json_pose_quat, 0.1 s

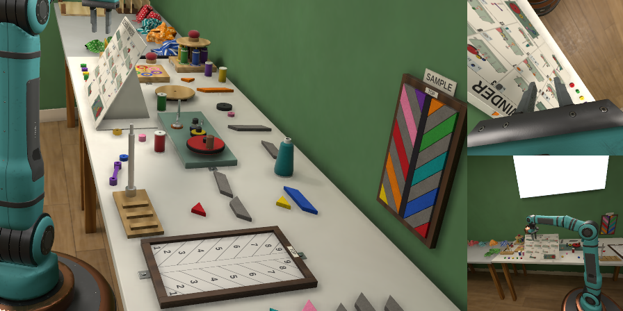R 495 428 251, 0 -1 -100, -71 70 -1, 35. Base. Camera -342 -1340 690, 58 71 -41, 79 -60 8
{"arm": {"position": [0.495, 0.428, 0.251], "rotation": [0.001, 0.385, -0.923, 0.004], "gripper": 0.035}, "base": [0.000, 0.000, 0.000]}

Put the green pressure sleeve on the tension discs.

{"arm": {"position": [0.495, 0.497, 0.213], "rotation": [0.001, 0.468, -0.884, 0.004]}}
